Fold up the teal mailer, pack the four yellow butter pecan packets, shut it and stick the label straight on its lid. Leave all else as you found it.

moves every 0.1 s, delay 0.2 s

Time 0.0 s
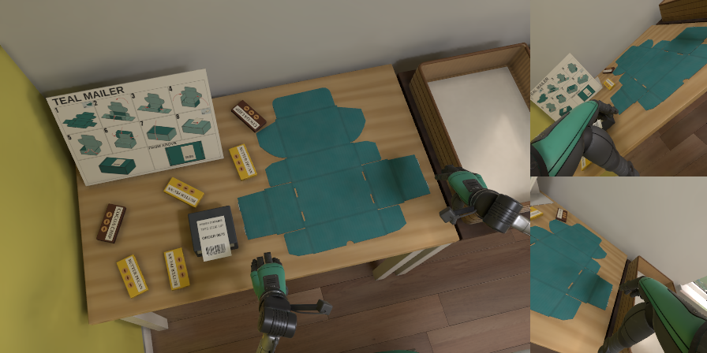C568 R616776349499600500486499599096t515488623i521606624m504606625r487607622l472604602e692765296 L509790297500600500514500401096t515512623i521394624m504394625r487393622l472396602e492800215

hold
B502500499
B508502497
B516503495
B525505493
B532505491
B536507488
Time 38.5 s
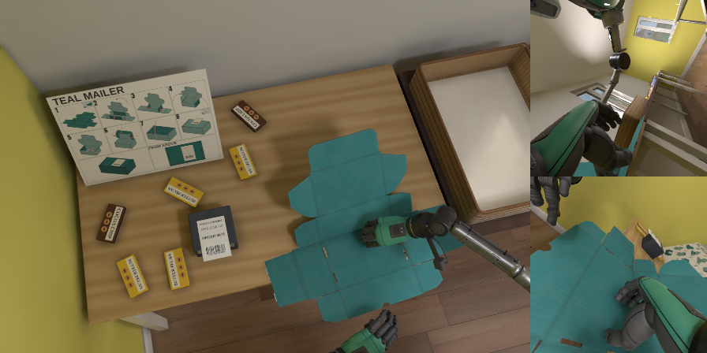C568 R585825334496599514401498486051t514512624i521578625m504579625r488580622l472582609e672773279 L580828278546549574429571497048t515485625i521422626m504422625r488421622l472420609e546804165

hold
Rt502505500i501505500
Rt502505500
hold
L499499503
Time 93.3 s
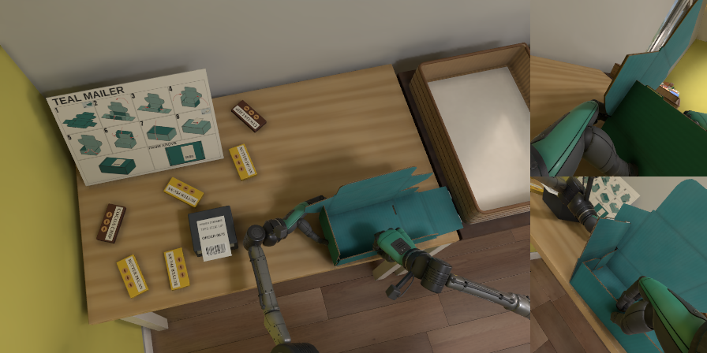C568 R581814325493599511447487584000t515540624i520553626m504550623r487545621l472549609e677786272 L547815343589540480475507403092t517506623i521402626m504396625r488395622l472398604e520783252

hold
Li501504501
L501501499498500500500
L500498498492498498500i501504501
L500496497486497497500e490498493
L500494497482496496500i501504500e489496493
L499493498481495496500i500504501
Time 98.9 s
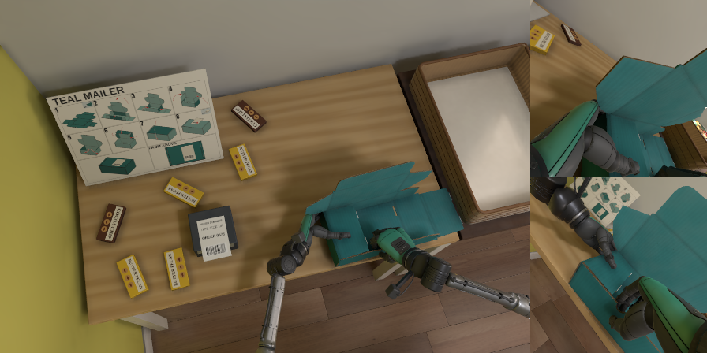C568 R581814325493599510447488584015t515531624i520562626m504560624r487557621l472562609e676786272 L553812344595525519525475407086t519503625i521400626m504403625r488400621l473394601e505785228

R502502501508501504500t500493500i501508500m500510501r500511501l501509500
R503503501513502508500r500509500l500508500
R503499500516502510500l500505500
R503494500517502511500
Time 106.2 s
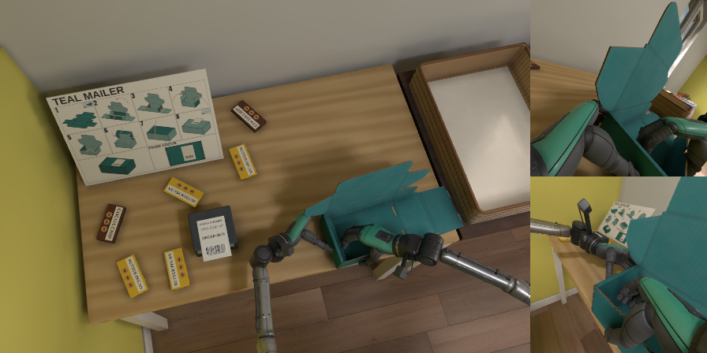C568 R564820323461590478429486569055t515510625i519580624m504582625r487583622l473583609e674779276 L548816340591541497492512401096t515513623i521396625m504400626r487405622l472404606e512790235

R489503493497497497500i502515501 L504502503500498499500
R489503492i502516500
R490504492498497498500t499500500i503517500 Lt501492503
Rt499501500i506518500 Lt502493503i500498500m500496500r500491500l500493496
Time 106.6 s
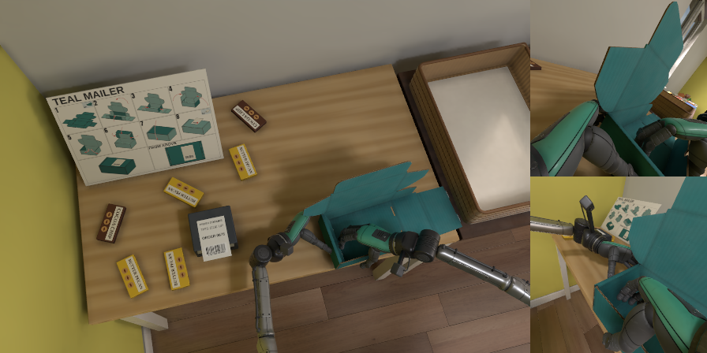C568 R563819323464590476428490568063t515505624i518580624m504585625r487586622l473588609e671777277 L548816340591540498492512401096t513516621i521398625m504400626r487405622l472404606e512790236

Rt500503501i507519501
Lt502492503
Ri506520500 Lt503490504
Ri507520499 L506503501500497499500t503488504
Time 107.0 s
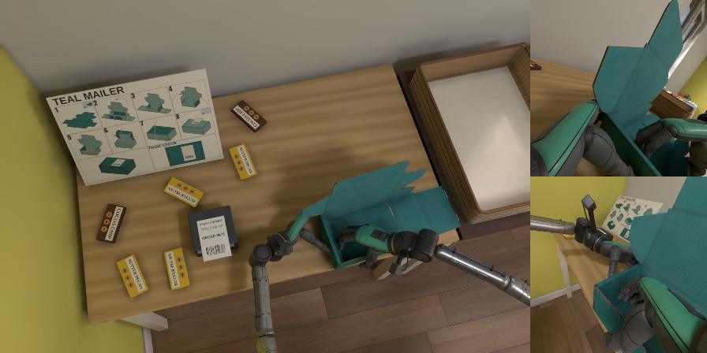C568 R562819323465590475427490568061t515507624i519582625m504586625r487586622l473588609e671777277 L547816340591541497492512401096t513519620i521396625m504396626r487396622l473397603e512789236

Rt500501500i507519498 Lt504485506
Ri508519498 Lt505482506
R499500501500500500500t499501500i508520498 L499501501500500500500t505481507
Lt506479507
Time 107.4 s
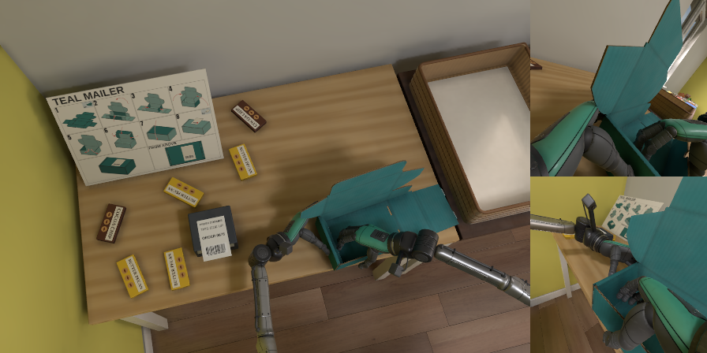C568 R562820323465591475427491568061t516508625i520584626m504586625r487586622l473588609e671777277 L547816340591541497492511401096t512520620i521396625m504396626r487396622l472397602e512789236

Ri507517497 L502500502t506479506
Ri505511497 Lt506482505
R496500496i504510498 Lt506481505i501502501
Rt500501500i502509499m500499500 Lt507482505i501503501
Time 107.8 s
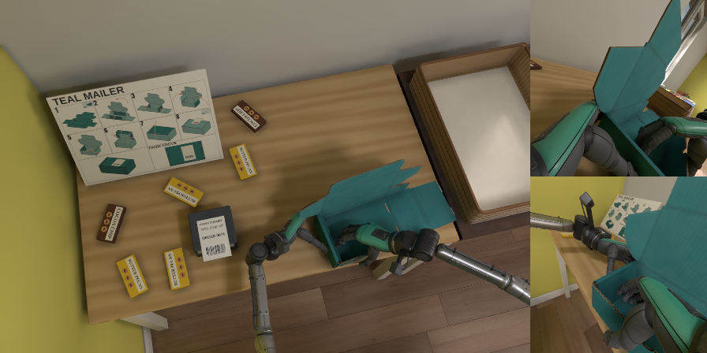C568 R563820324465591476428491569065t515509625i523592625m504586625r487586622l473588609e671777277 L546816340591541495490511401096t513513623i521394624m504396626r487396622l472397602e512789237

R493500493499498500500t501510500i499497501m500497500 L508501501501497499500t507482504
R490502491499497500500t501518498i499490500m500495499 L511502501501496498500i501504501
R490503490t500497500i500495500m500501500 L511502501501496498500t507480505
R492505491498497500500i502498500 Lt507480506i500502501
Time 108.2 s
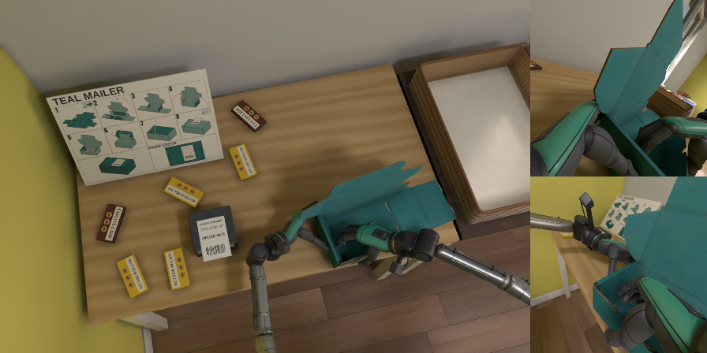C568 R562819323465591476428491569053t515517624i519587625m504583625r487586622l473588609e671777277 L546816340591541497491512401096t514514621i521396625m504396626r487396622l472397602e512789236

Rt499488500 L508501502500497499500
Rt500492499 Lt507481506
Ri505502501 Lt508484505
Lt508486505
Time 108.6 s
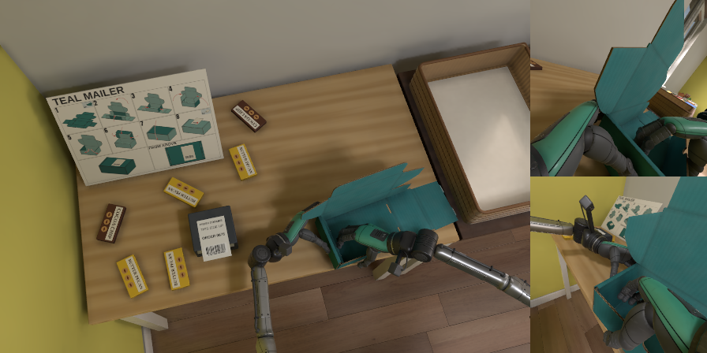C568 R562819323465590476428490568063t515506624i517584625m504585625r487586622l473588609e670777277 L547816340591541497492512401096t514514620i521397625m504396626r487396622l472397602e512790236

Rt499500500i506503501 Lt506487505i500501500
R494504492t500501501i506503501 Lt504490504i499500500
R493502492t500502501i507504501 L506501502t503489504i500499499
R493500492t500503501 Lt507489504
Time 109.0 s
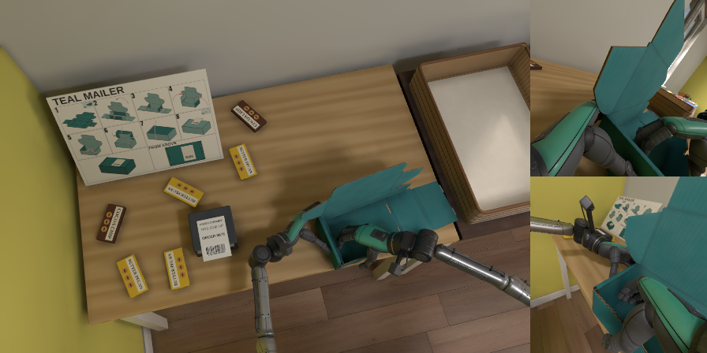C568 R562819323465590476428490568065t515504624i518583625m504585625r487586622l473588609e671777277 L547816340591541497492512401096t514518619i521398625m504396626r487396622l472397602e512790236

R493498493t499504500i507505501 L505502502t508486505i500499500
R493496493i508505500 Lt505483506
R492494493t499503500i508506500 Lt500479507
R492494493t500502500i507507500 L506500502t500477507
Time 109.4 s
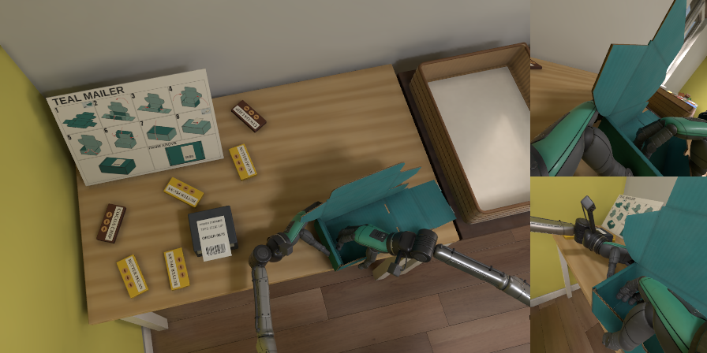C568 R562819322466590475427492568062t515507624i520582626m504585625r487586622l473588609e670777277 L547817340591541497492512401096t515522618i521398625m504396626r487396622l472397602e512790236

Rt500502500 Lt504476507
Ri506509500 Lt503475507
Lt505476506
R495498495500498501500i505507500 Lt505478504
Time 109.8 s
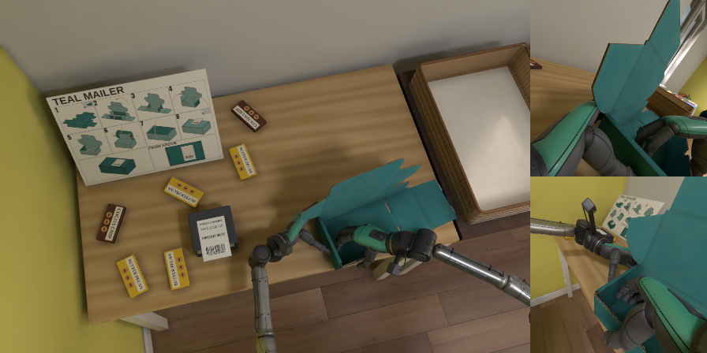C568 R561818322466591474427492568061t515509624i522584626m504585625r487586622l473588609e669776277 L547817340591541497492512401096t515515622i521396625m504396626r487396622l472397602e512790236

L505501502t505477504
Rt500499500 L501500502500499499500t504477504i501500500
R495498494i505508499 L497498501498501499500t504478504
L493497501497501498500t503478504
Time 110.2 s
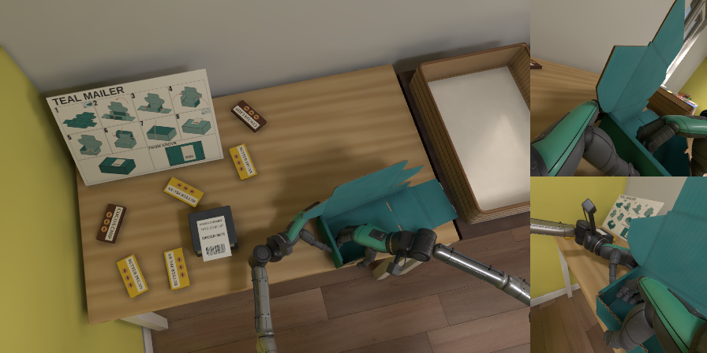C568 R561818322466591475427492568061t515509624i522585626m504585625r487586622l473588609e670776277 L547817340591541496491511401096t516512623i521395624m504396626r487396622l472397602e512790236

R497499496i504505499 L492496500495501499500i500502500
R498499496i503503500 L495493500491501500500i500502501
Ri502501500 L498491501486500502500t503487502
Ri501500500 L500490502482499502500t503493501
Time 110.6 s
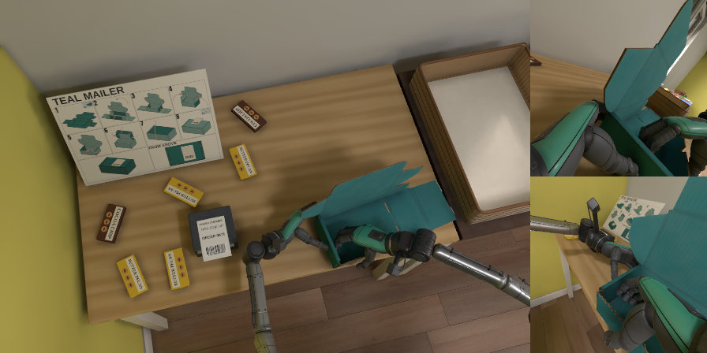C568 R560817321466590474427492567064t515508624i524590625m504585625r487586622l473588609e669776277 L544816339591540490487504401089t516501625i521396625m504396626r487396622l472397602e512787240

Ri501499501 L500489502481499503500t504496501i499502501l500501501
Ri500499501 L501490503481498503500t504500500i499503501
Ri500499501 L502490503482496503500t504501500i499505501m500502500r500502500l500503502
Ri499499500 L504492502485492502500t504501500l500502501
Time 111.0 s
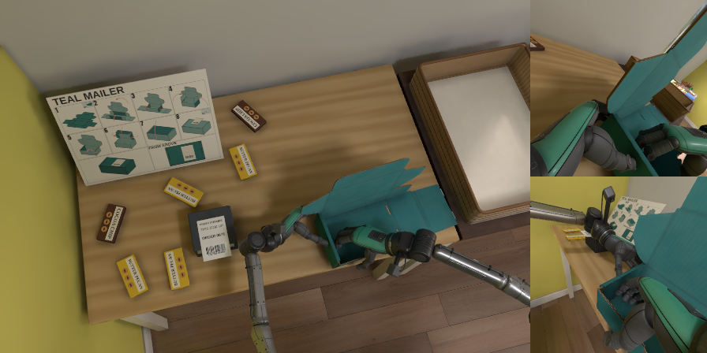C568 R560817321466590474426491567064t515508624i524588626m504585625r487586622l473588609e669777277 L543812340590539480487480403087t515498626i521397625m504396626r487396622l472397603e510781243

Ri499499500 L506494501488488501500t504500500
Ri499499499 L508498500493484500500e484497479
Rt501502500i499500499 L510499500499482499500t506499500m500502499l499498499e482498473
L509499499501486499500t508499501i500499500m500501500
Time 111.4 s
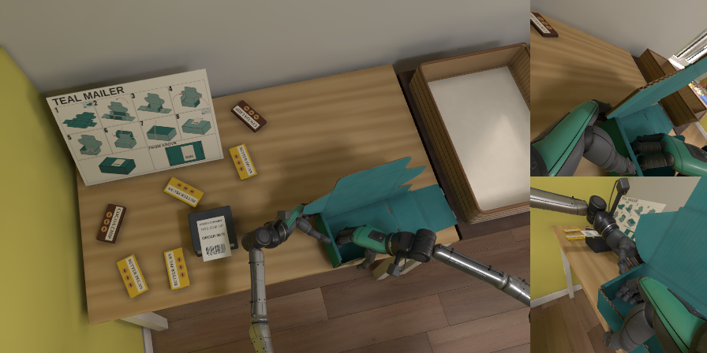C568 R561817321466590474426491567063t515507624i522584626m504585625r487586622l473588609e670777277 L544810341591538486501464407088t511501625i521400626m504397626r487397622l473401605e507779240

Ri501505500 L508499499t509499501
hold
Ri502509501 Lt510500501i500499500
Ri503510501 Lt510500500
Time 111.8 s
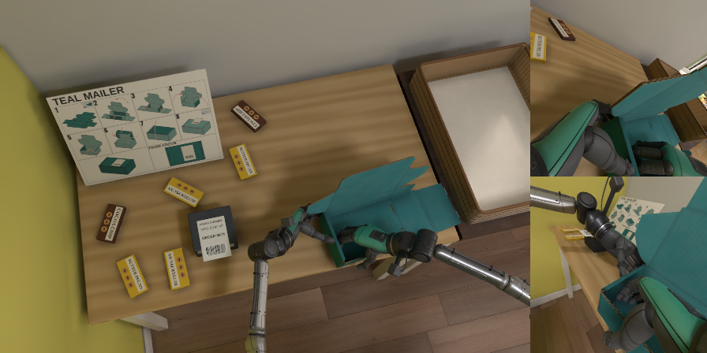C568 R561817322466590475427491568059t516508624i519580625m504585625r487586622l473588609e670777277 L545810341593538497511465407089t510502625i521399625m504398626r487398622l472400604e503778235

Rt499502500i503511500 Lt511500500
R496500497i504512500 L506500500t511501500
R498501497i504513500 L504502500
R499503498t499501501i505514500 L503504500t511502500
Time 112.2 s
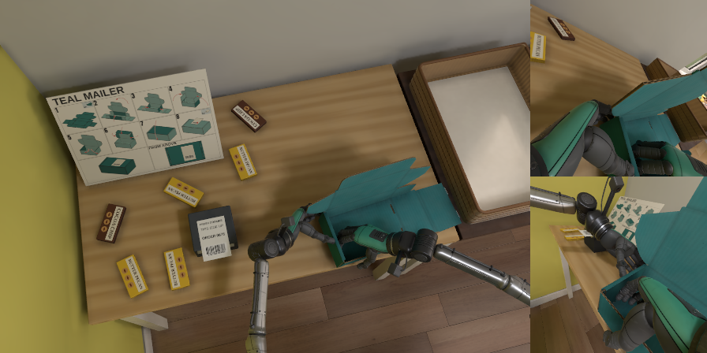C568 R561817322466590475427491568059t515509624i519580625m504585625r487586622l473588609e670777277 L545810341593538496511465407090t510503624i521398625m504398626r487398622l472400604e503778235

R500504498i504515500 L502505500
R500503498i504513499 L501505500
R501503499t499500500i504512499 L500505500
R503499499 L499504500t503498501i500502500m500504500r500504500l500503501
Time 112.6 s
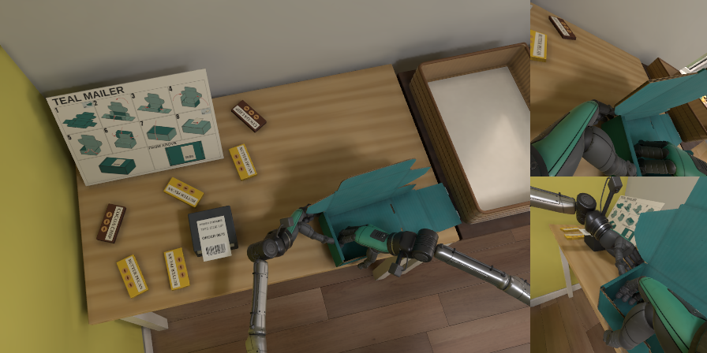C568 R562819322466590474427491567061t515509625i521586626m504585625r487586622l473588609e671777277 L544812341593538497511465407091t515504624i521398625m504398626r487397622l472400604e504779235

R508488499i502509499 L497501500t500499501i500503500
R513473500t500499499i501507499 L494498501t498499500i500504500m500504500r500504500
R518457502i500502499e520483507 L491496501500500500500t498490501i500503501m500501500
R524452502499503500500i498494500e525480506 L484495496501503502500t500476500i500509502m500504500r500503500l499498499
